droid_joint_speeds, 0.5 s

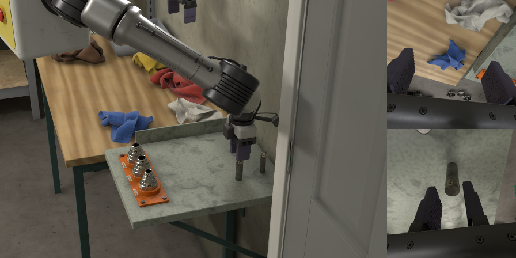R joints 54 43 -94 89 62 -62 65, 466 -256 92, 0 1 -100, -20 -98 -1, 32. L joints 61 40 -63 92 68 -98 46, 563 240 329, 0 0 -100, 0 -100 0, 94. Torso joints 566. Camera -450 -1513 1057, 45 74 -50, 86 -51 1

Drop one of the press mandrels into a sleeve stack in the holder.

[-0.04, -0.03, 0.00, -0.07, -0.01, 0.04, -0.02, 0.66, 0.00, 0.00, 0.00, 0.00, 0.00, 0.00, 0.00, 0.00, 0.000]
